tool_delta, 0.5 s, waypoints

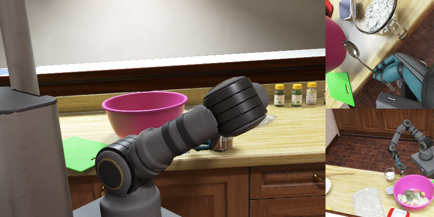R 54 349 937, -94 20 29, 28 91 30, 0, tips 13 32 104, 21 42 105, 6 42 105. Camera 414, -2 25 97, 100 6 0

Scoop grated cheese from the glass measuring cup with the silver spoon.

R538444487499534528500t503523489i495488495m497489493
